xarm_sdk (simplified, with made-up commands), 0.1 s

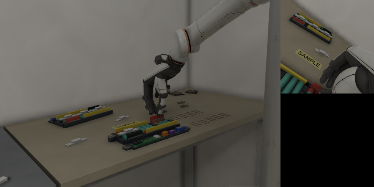R 513 370 863, -1 1 -100, 75 66 0, 10, tips 21 50 176, 34 82 178, 9 81 178, -14 57 94, -30 56 84. Base. Camera -518 355 1149, 98 7 -21, 7 -100 -3
arm.set_servo_cartesian([513.1, 370.0, 863.2, -179.8, -0.7, 131.4])
arm.set_gripper_position(62)
arm.move_thumb(21.2, 50.3, 176.4)
arm.move_index(33.6, 81.8, 178.0)
arm.move_middle(9.0, 81.3, 178.2)
arm.move_ring(-13.7, 57.0, 93.8)
arm.move_little(-30.1, 55.7, 84.5)
base.move(0.0, 0.0, 0.0)

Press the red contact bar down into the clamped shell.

arm.set_servo_cartesian([514.6, 368.6, 864.4, -180.1, -0.3, 131.4])
arm.set_gripper_position(14)
arm.move_thumb(21.3, 54.2, 176.4)
arm.move_index(33.5, 76.9, 177.9)
arm.move_middle(9.0, 75.5, 178.2)
arm.move_ring(-13.7, 57.0, 94.0)
arm.move_little(-30.5, 55.9, 84.0)
base.move(0.1, 0.1, 0.0)
